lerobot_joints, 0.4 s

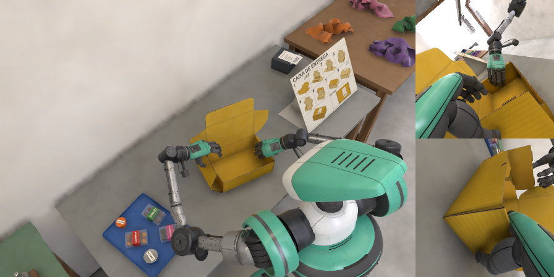R joints 45 53 -56 108 71 -35 -56, 524 -94 24, 54 9 -83, 5 99 15, 5, tips 16 35 124, 21 55 124, 4 57 124, -12 57 122, -27 62 109. L joints 54 40 -29 81 108 -86 -66, 528 159 158, 0 -40 -92, 1 92 -40, 64, tips 15 -7 125, 21 -86 125, 4 -86 125, -13 -86 122, -27 -85 110. Torso joints 232. Base. Camera -263 486 1378, 58 -23 -78, -46 -89 -7
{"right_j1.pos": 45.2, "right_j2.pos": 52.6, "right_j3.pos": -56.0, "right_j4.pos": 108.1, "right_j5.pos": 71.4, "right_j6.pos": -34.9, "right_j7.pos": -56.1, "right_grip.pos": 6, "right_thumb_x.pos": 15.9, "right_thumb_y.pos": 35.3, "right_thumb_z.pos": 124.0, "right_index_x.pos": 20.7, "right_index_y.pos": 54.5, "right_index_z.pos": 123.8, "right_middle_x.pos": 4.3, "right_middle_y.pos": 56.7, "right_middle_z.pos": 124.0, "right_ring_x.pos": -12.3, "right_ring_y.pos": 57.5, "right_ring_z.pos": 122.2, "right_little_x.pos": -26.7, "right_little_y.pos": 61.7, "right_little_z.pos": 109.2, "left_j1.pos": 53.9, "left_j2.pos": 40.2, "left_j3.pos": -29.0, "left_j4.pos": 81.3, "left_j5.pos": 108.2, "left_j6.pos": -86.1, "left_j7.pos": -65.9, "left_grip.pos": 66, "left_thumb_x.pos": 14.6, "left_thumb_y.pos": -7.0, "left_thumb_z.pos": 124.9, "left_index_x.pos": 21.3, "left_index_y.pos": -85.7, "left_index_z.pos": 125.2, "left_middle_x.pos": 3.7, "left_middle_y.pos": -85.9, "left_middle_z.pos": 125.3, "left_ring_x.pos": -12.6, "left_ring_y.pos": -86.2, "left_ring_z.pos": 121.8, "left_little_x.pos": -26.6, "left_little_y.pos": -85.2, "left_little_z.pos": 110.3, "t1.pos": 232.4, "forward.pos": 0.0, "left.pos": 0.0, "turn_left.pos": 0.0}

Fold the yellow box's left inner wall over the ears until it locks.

{"right_j1.pos": 44.5, "right_j2.pos": 52.6, "right_j3.pos": -56.3, "right_j4.pos": 107.9, "right_j5.pos": 70.8, "right_j6.pos": -33.7, "right_j7.pos": -56.8, "right_grip.pos": 0, "right_thumb_x.pos": 16.1, "right_thumb_y.pos": 51.4, "right_thumb_z.pos": 118.0, "right_index_x.pos": 20.3, "right_index_y.pos": 47.8, "right_index_z.pos": 121.2, "right_middle_x.pos": 4.4, "right_middle_y.pos": 54.6, "right_middle_z.pos": 123.2, "right_ring_x.pos": -11.9, "right_ring_y.pos": 54.4, "right_ring_z.pos": 121.1, "right_little_x.pos": -26.8, "right_little_y.pos": 61.7, "right_little_z.pos": 109.2, "left_j1.pos": 55.5, "left_j2.pos": 34.4, "left_j3.pos": -33.9, "left_j4.pos": 85.7, "left_j5.pos": 101.3, "left_j6.pos": -80.7, "left_j7.pos": -58.8, "left_grip.pos": 63, "left_thumb_x.pos": 15.6, "left_thumb_y.pos": -10.3, "left_thumb_z.pos": 124.7, "left_index_x.pos": 21.3, "left_index_y.pos": -85.9, "left_index_z.pos": 125.2, "left_middle_x.pos": 3.6, "left_middle_y.pos": -86.0, "left_middle_z.pos": 125.3, "left_ring_x.pos": -12.6, "left_ring_y.pos": -86.4, "left_ring_z.pos": 121.8, "left_little_x.pos": -27.4, "left_little_y.pos": -88.8, "left_little_z.pos": 108.9, "t1.pos": 232.1, "forward.pos": -0.1, "left.pos": -0.1, "turn_left.pos": 0.0}
